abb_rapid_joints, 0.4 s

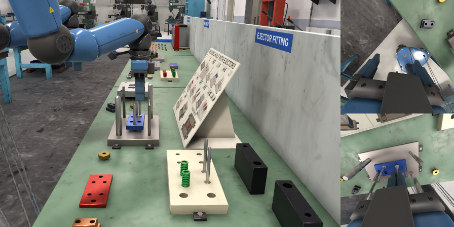R joints -19 12 90 0 -102 54, 482 -75 135, 0 -1 -100, -57 -82 1, 7. L joints 20 2 111 0 -113 -20, 417 336 182, 0 0 -100, 0 -100 0, 94. Torso joints 832. Base. Camera -37 -916 398, 58 76 -31, 80 -60 2
T_ROB_R: MoveAbsJ [-19.3,11.7,90.4,-0.2,-102.4,54.1], vmax, fine, tool0;
T_ROB_R: g_MoveTo 6.8;
T_ROB_L: MoveAbsJ [19.6,2.2,110.9,0.0,-113.1,-19.6], vmax, fine, tool0;
T_ROB_L: g_MoveTo 94.0;
Set_torso [831.8];
Set_base [0.0,0.0,0.0];

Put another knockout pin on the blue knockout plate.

T_ROB_R: MoveAbsJ [-19.8,11.3,89.4,0.0,-100.9,54.5], vmax, fine, tool0;
T_ROB_R: g_MoveTo 0.0;
Set_base [0.1,-0.2,0.0];
